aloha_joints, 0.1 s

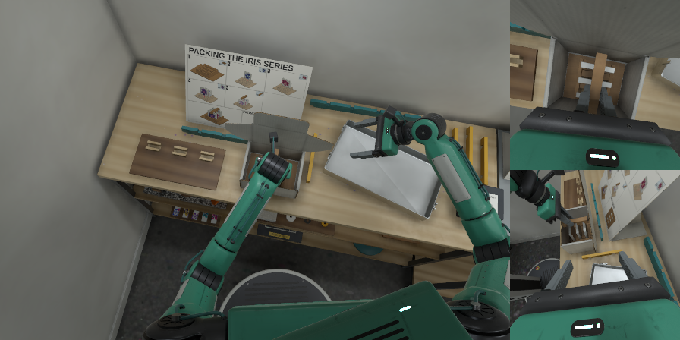R joints 27 42 -27 99 83 -73 -50, 596 -215 255, 18 69 -70, 97 -24 1, 90. L joints 17 2 -34 98 4 -92 21, 563 33 123, 33 -6 -94, -23 -97 -1, 19. Torso joints 827. Base. Camera 163 126 1270, 33 -3 -94, -4 -100 2
[0.299, 0.038, -0.589, 1.703, 0.063, -1.613, 0.369, 0.17, 0.480, 0.727, -0.474, 1.734, 1.443, -1.279, -0.866, 0.82, 0.827, 0.000, 0.000, 0.000]

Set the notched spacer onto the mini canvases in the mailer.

[0.297, 0.038, -0.590, 1.698, 0.062, -1.606, 0.370, 0.12, 0.479, 0.727, -0.474, 1.734, 1.444, -1.278, -0.867, 0.82, 0.827, 0.000, 0.000, 0.000]
